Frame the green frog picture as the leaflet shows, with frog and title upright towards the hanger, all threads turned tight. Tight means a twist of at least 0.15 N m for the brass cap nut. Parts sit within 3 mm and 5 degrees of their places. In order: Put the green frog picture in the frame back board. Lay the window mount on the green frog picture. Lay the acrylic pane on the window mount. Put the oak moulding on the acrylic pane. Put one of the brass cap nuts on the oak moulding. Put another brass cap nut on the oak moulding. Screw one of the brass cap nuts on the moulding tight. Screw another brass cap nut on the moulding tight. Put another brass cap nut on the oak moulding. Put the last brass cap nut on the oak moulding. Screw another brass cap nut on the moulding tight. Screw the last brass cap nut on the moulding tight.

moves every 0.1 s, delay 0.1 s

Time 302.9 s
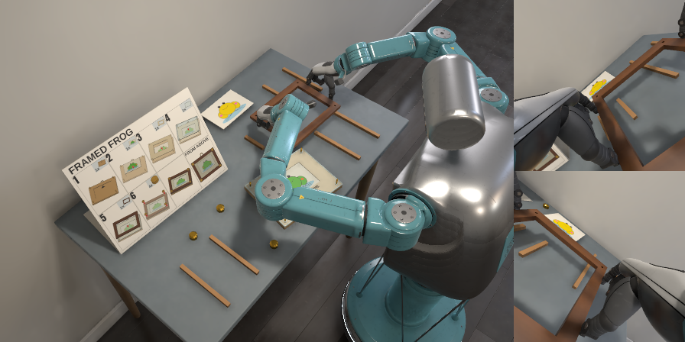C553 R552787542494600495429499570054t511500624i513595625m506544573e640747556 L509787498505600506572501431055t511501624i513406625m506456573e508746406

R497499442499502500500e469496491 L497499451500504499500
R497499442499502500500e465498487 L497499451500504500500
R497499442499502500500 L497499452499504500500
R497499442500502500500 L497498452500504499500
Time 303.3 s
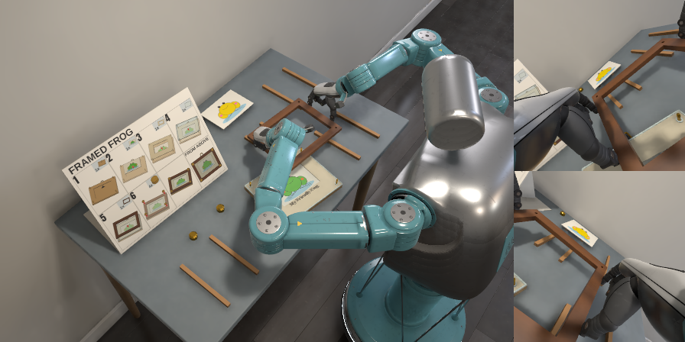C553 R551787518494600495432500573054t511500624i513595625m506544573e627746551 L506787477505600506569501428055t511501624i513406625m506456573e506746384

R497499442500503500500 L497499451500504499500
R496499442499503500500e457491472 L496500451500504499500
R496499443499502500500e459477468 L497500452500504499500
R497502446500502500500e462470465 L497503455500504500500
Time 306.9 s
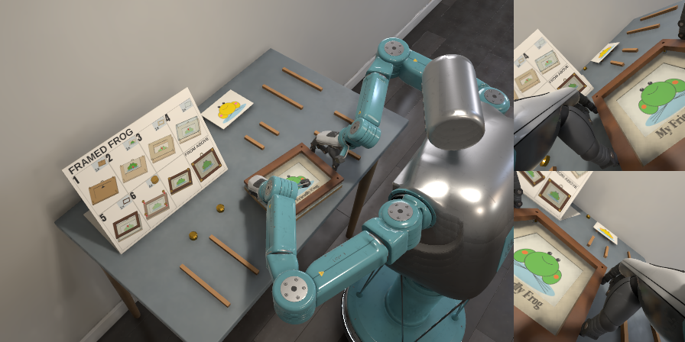C553 R551797481495600495437500578054t511500624i513594625m506544573e599737529 L503796443506600505564500423055t511501624i513406625m506456573e518746348

R498501498 L503502502
L503501502
L503501502500501500500
hold
hold
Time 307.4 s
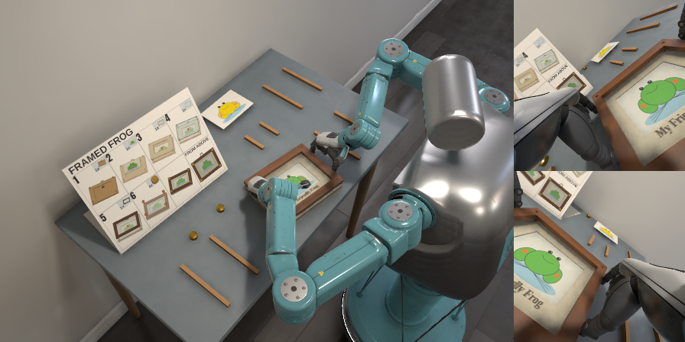C553 R551798481494600495437500578054t511500624i513594625m506544573e599737529 L503797443506600505564500423055t511501624i513406625m506456573e518746348

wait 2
R498500498
L502500502
R497500499
hold
R497499498 L502500502
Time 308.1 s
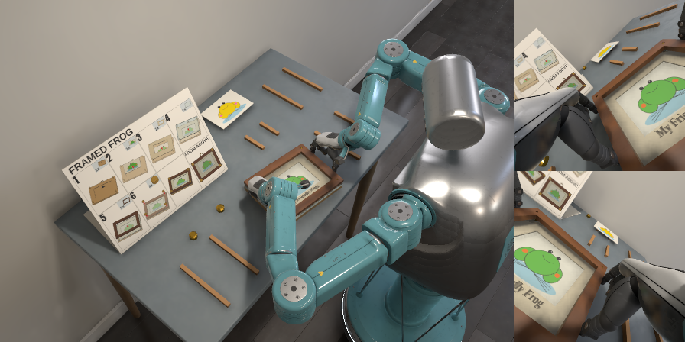C553 R550798481494600495437500578054t511500624i513594625m506544573e599737529 L503797443506600505564500423055t511500624i513406625m506456573e518747348

R498499497 L502500501
R498500496 L502500500
R499500496 L503500500
R500500497499499501500 L504500501
L504500502
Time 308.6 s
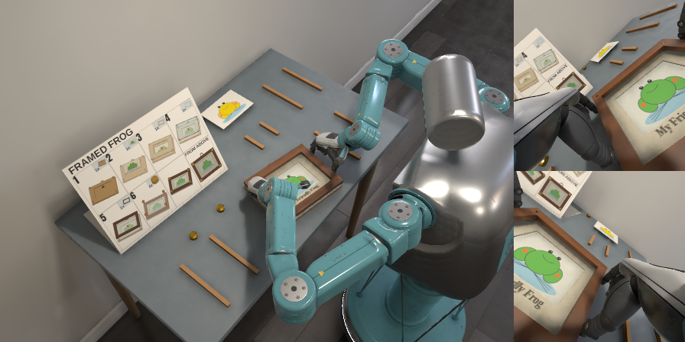C553 R551798481494600495438500578054t511500624i512595625m506544573e599738529 L503797443506600505563500423054t511500624i513405625m506456573e519746348

R499499499 L504500502
R499499499 L504500503
R498500500 L503500503
L502500503
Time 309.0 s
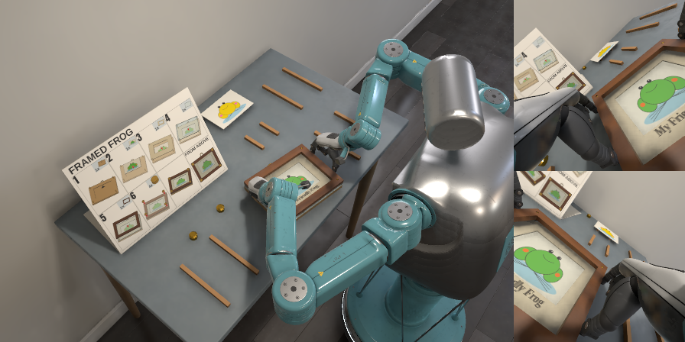C553 R551798481494600495437500578054t511500624i512595625m506544573e600738530 L503798443506600505564500423054t511500624i513405625m506456573e518747348

R497500499 L501500503
R497500498 L502500502
R498500497 L503500501
L503500501
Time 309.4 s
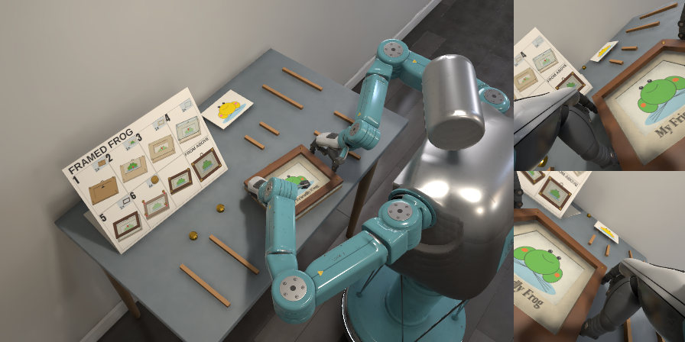C553 R551799481494600495437500578054t511500624i513595625m506544573e599738529 L503798443506600505564500423054t511500624i513406625m506456573e518747348

L503500501
hold
hold
R498500498 L503500502
L503501502
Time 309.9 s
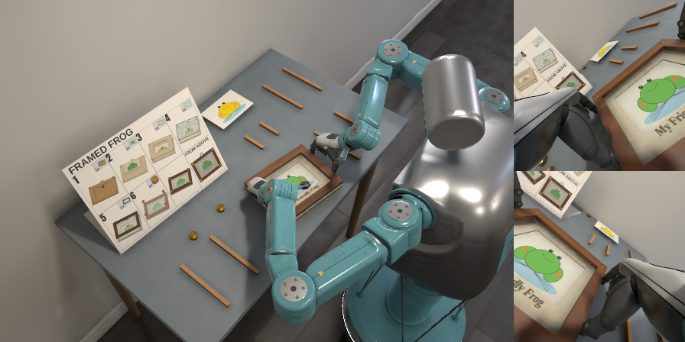C553 R551799481494600495437500578054t511500624i513595625m506544573e599738529 L503798443506600505564500423054t511500624i513406625m506456573e518747348

R498501498 L503502502
R498501498 L503502502
R498501498
L502501501
